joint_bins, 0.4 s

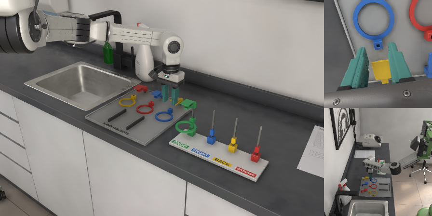R joints -39 74 96 73 -77 -79 -40, 876 -14 65, 0 0 -100, -8 100 0, 33. Torso joints 565. Base. Camera 26 -685 647, 67 56 -50, 65 -76 1

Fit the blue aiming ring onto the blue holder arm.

131 117 131 117 136 136 133 89 128 128 128 128
